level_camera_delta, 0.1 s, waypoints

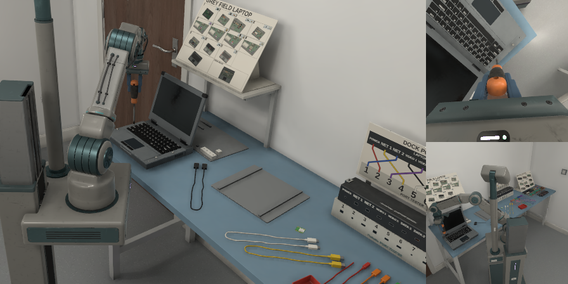R -265 811 1881, -1 100 -5, -100 -1 -3, 31. Base. Camera 1013, 4 48 87, 100 -8 0

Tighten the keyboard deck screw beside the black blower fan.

R505503499501586498490
